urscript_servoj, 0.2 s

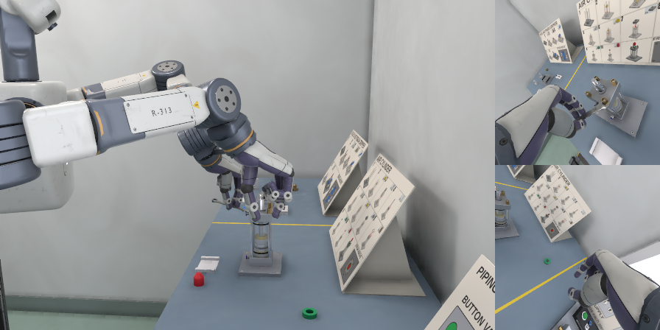R joints 129 83 -121 117 82 -61 26, 500 -370 273, 0 0 -100, 98 17 0, 12, tips 15 28 124, 16 66 126, 7 44 74, -10 40 66, -22 39 60. L joints 106 11 -116 104 69 -90 131, 527 36 171, 3 3 -100, -80 -60 -4, 6, tips 15 -34 125, 25 -55 126, 7 -55 125, -10 -43 56, -22 -42 51. Torso joints 710. Base. Camera 278 -1102 517, 24 95 -20, 97 -25 -1
servoj([2.2511, 1.4465, -2.1166, 2.0382, 1.4329, -1.0630, 0.4596]) # right
rq_move(223) # right
set_thumb([0.015, 0.028, 0.124]) # right
set_index([0.016, 0.066, 0.126]) # right
set_middle([0.007, 0.044, 0.074]) # right
set_ring([-0.010, 0.040, 0.066]) # right
set_little([-0.022, 0.039, 0.060]) # right
servoj([1.8492, 0.1867, -2.0192, 1.8206, 1.2089, -1.5660, 2.2934]) # left
rq_move(239) # left
set_thumb([0.015, -0.034, 0.125]) # left
set_index([0.025, -0.055, 0.126]) # left
set_middle([0.007, -0.055, 0.125]) # left
set_ring([-0.010, -0.043, 0.056]) # left
set_little([-0.022, -0.042, 0.051]) # left
set_torso([0.710])
set_base([0.000, 0.000, 0.0000])

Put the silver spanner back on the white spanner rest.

servoj([2.2511, 1.4455, -2.1165, 2.0388, 1.4323, -1.0636, 0.4612]) # right
set_index([0.015, 0.066, 0.126]) # right
set_middle([0.006, 0.043, 0.073]) # right
set_little([-0.021, 0.039, 0.060]) # right
servoj([1.8520, 0.1975, -2.0231, 1.8308, 1.1948, -1.5507, 2.2738]) # left
rq_move(255) # left
set_thumb([0.018, -0.051, 0.120]) # left
set_index([0.023, -0.051, 0.124]) # left
set_middle([0.006, -0.044, 0.120]) # left
set_little([-0.021, -0.041, 0.052]) # left
set_base([0.000, 0.000, -0.0002])
